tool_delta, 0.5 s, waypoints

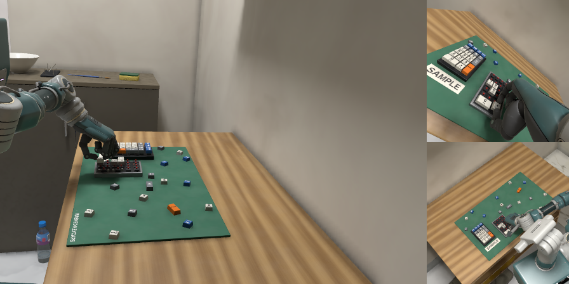R -280 419 1002, 0 100 2, 97 0 24, 5, tips 18 32 107, 18 60 108, 7 45 64, -10 43 57, -22 41 52. Base. Camera 463, 3 32 95, 100 -9 0

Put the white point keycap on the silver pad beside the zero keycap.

R500501507501500500495t500504498i501496498m500500500r500500500l500500500 B500500500
